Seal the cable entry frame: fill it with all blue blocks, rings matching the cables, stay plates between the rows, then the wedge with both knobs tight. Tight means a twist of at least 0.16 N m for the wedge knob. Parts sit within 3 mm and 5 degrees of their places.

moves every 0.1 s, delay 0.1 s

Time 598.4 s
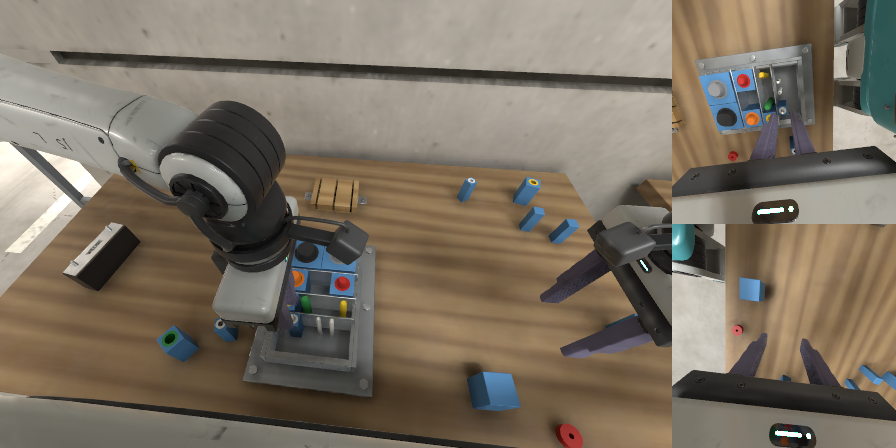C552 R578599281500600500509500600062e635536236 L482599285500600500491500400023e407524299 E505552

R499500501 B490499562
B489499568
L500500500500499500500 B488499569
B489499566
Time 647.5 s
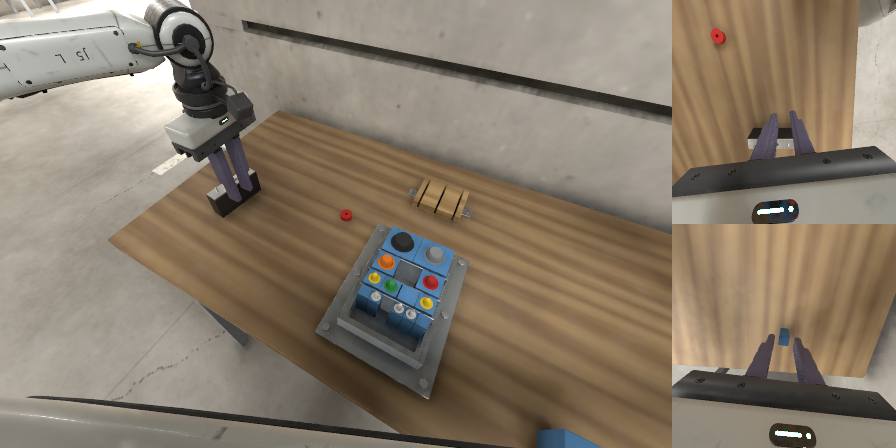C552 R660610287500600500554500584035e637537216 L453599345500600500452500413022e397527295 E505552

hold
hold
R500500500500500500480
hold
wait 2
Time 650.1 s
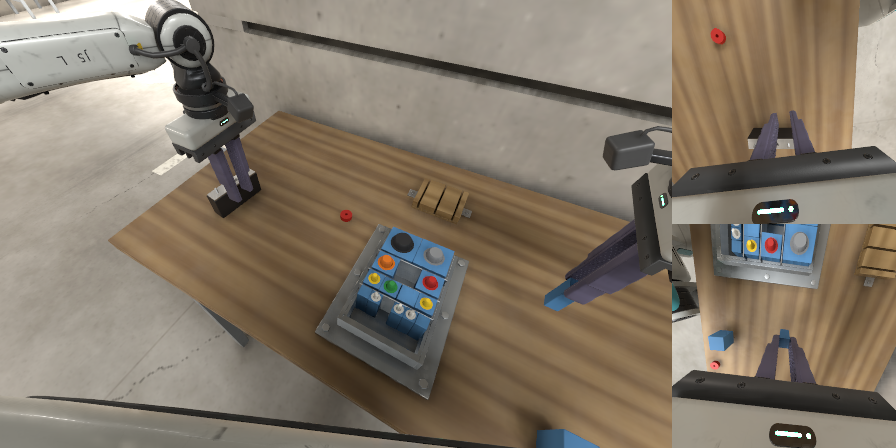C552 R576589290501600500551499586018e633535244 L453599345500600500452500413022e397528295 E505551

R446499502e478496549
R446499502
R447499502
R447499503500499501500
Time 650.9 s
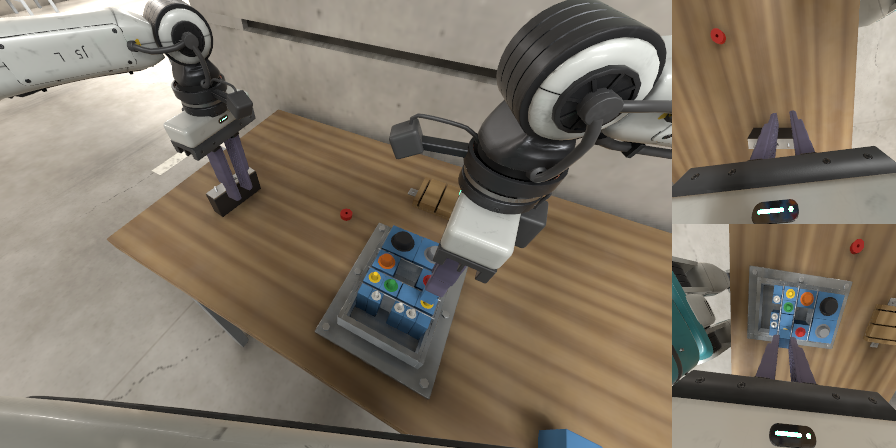C552 R529588292501600500549500587018e603531284 L453598345500600500452500413022e397527295 E505552

R467500502
R482500501
hold
hold
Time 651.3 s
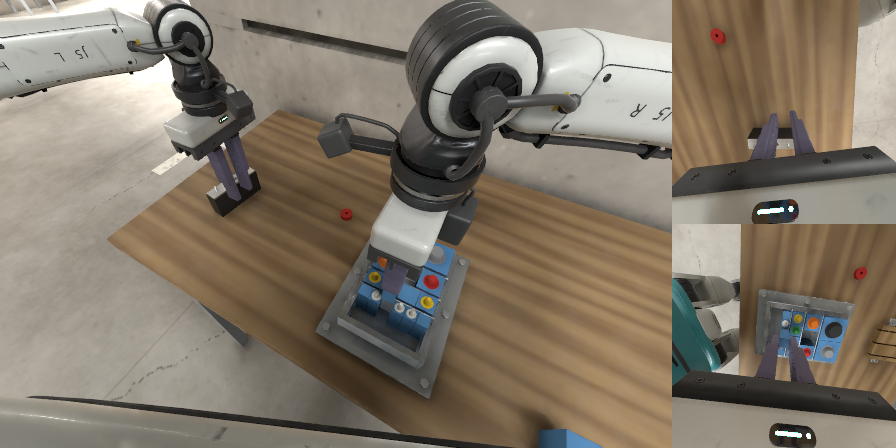C552 R520588292501600500549500587018e594530289 L453598345500600500452500413022e397527295 E505552

hold
hold
R500501500
R501506500
R501513500
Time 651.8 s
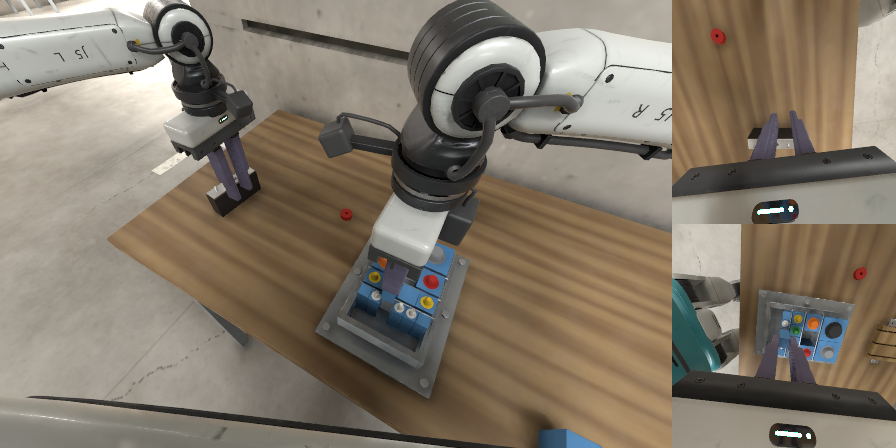C552 R520588292500600500549500587018e594531289 L453598345500600500452500413022e397527295 E505552

R500516500
R500516500
R500520500
R500525500
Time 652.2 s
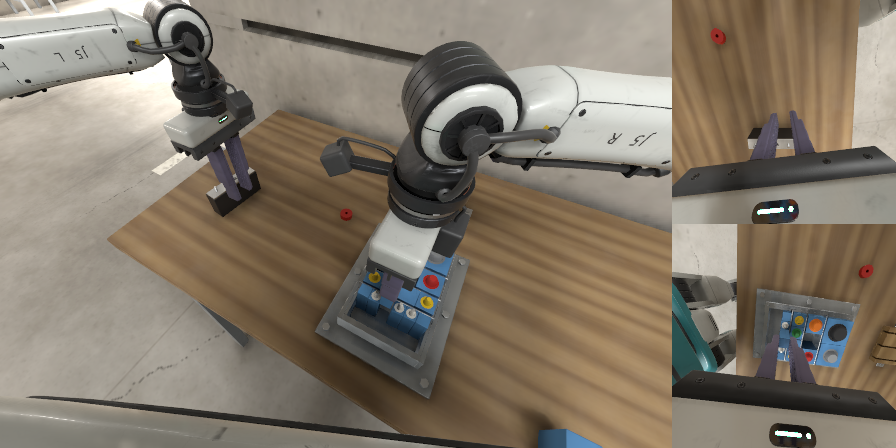C552 R520595292501600500549500587018e595535289 L453598345500600500452500413022e397527295 E505552

R500526500
R500524500
R500514500
R500504500
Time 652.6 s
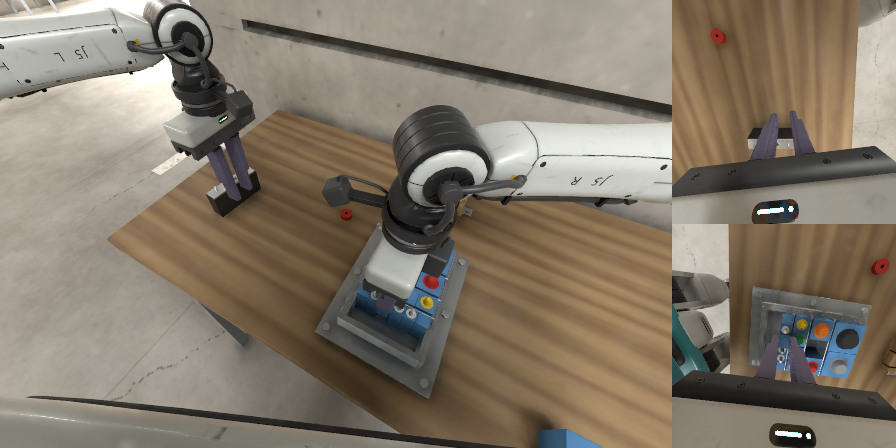C552 R520606292501600500549500587018e595540289 L453598345500600500452500413022e397527295 E505552

hold
hold
R500500500500500500510
R500500500500500500504
hold
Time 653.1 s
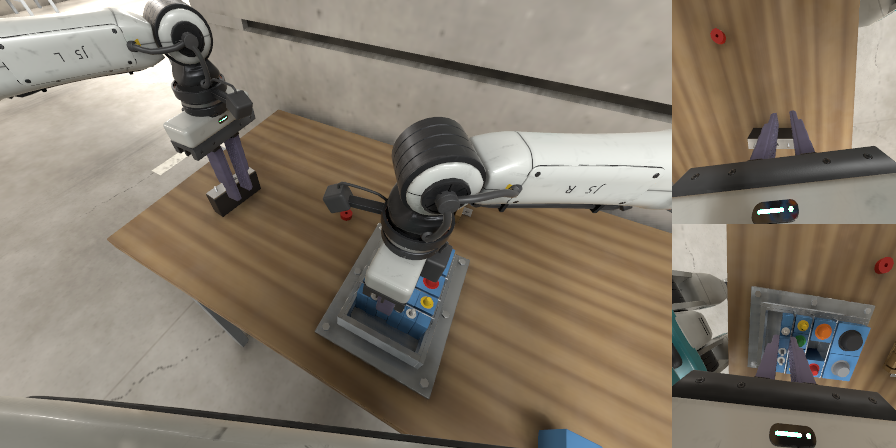C552 R520606292500600500549500587019e595540289 L453598345500600500452500413022e397527295 E505552

R501501503
hold
hold
R500496501
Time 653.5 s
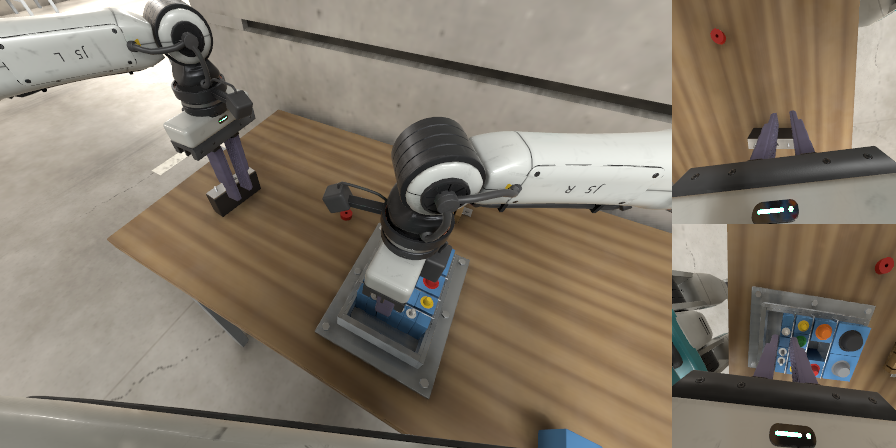C552 R520606292500600500549500587022e595540289 L453598345500600500452500413022e397527295 E505552

R500487501
R500481501
R500481501
R501488500
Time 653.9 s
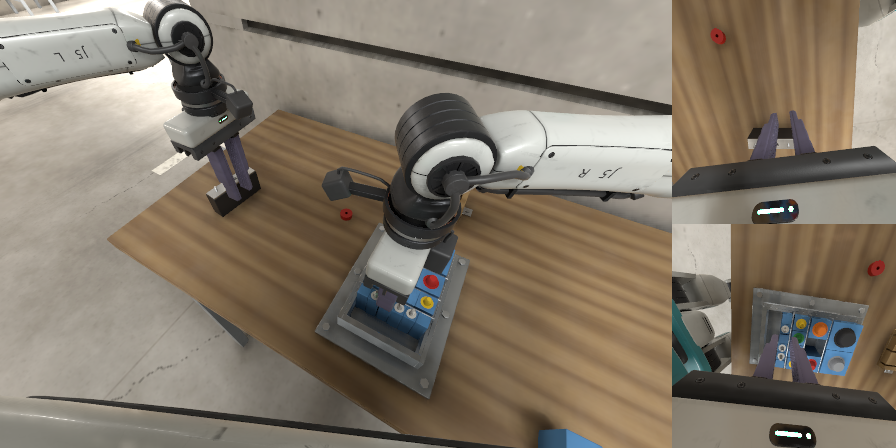C552 R520600292500600500549500587022e595537289 L453598345500600500452500413022e397527295 E505552

R500495500
hold
hold
B498500496
B492500484
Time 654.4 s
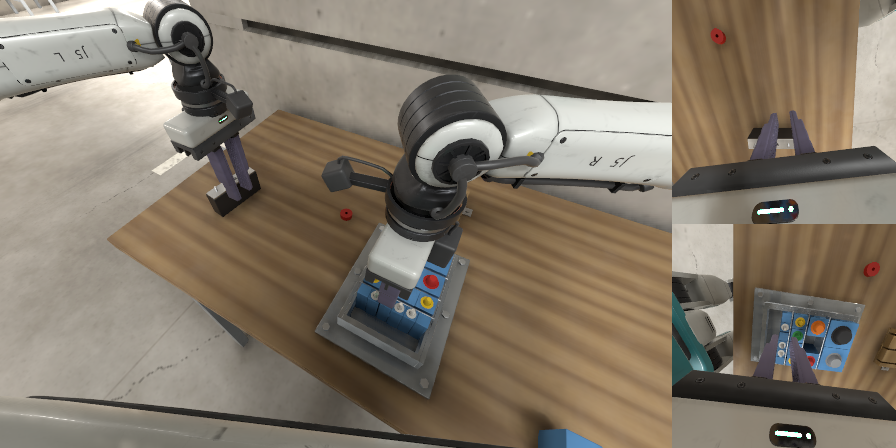C552 R520598292500600500549500587022e595536288 L453598345500600500452500413022e397527295 E505552

B484500467
L502499499 B476501451
R502499498 Le502495501 B470502440
B467502435
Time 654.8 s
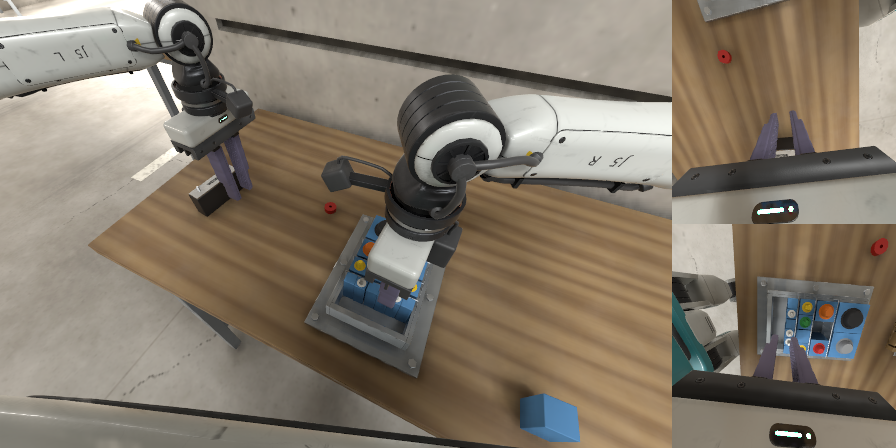C552 R520598292500600500549500587022e597536284 L453598345500600500452500413022e399527296 E505552

L500499500 B467502434
B470502439
B474501448
R499500501 B481501462
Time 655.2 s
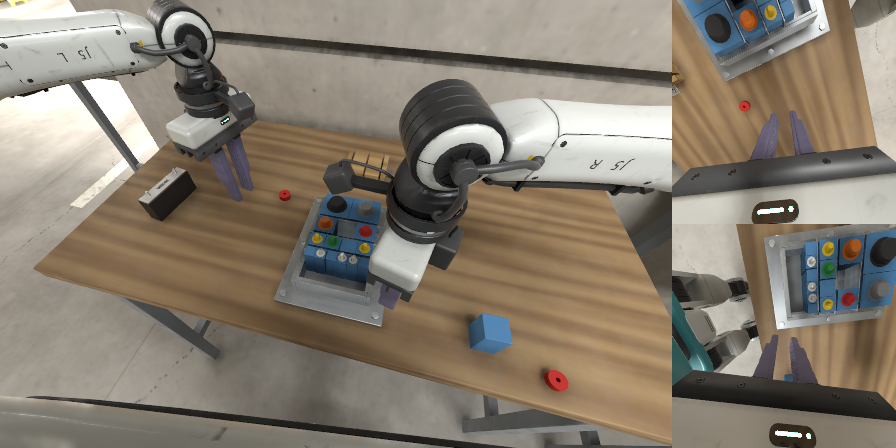C552 R521599292500600500549500587022e596537286 L454598345500600500452500413022e399527296 E505551

L499500500 B490501478
hold
R498501502 L498502501
hold
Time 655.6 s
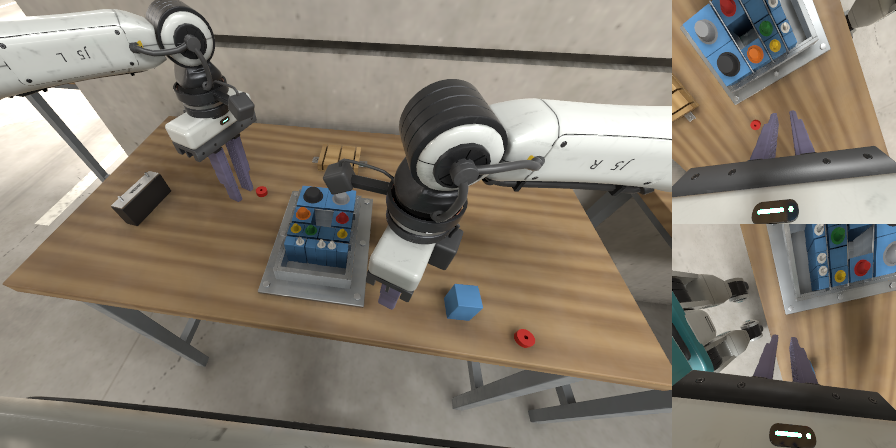C552 R521599292500600500549500587022e595537289 L453598345500600500452500412022e397527295 E505551

hold
hold
hold
R516500502500495500504 L481500504500498500500
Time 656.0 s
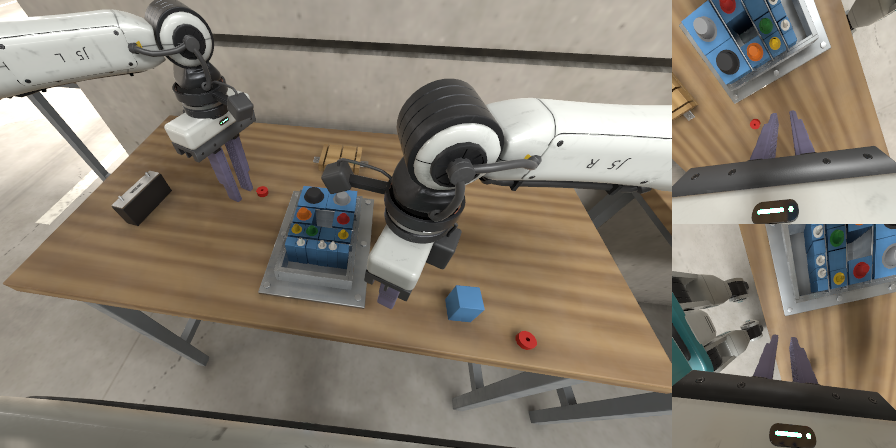C552 R520599292500600500549500587022e595537289 L453599345500600500452500413022e397527295 E505552

R534500503500489500525 L462500509500496500531
R544501503500486500500 L451500511500495500500
R547502504500485500524 L448500511500495500540
R548503504500485500500 L446501512500495500540
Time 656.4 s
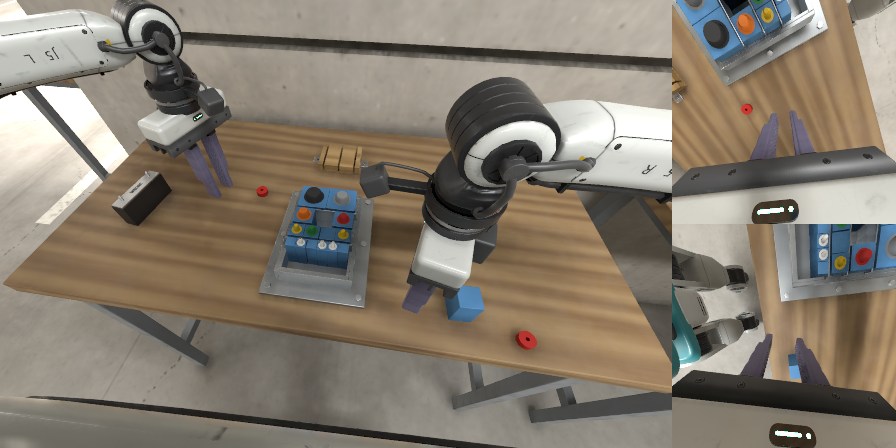C552 R535599294500600500534500594056e611538278 L437599349500600500457500410041e389528289 E505552

R547506503500485500500 L445501513500495501540
R538510503500487500500 L445502513500495501540
R527512502500489499500 L446503512500495501537e492501492
R514508501 L446505512500495500500e495500495
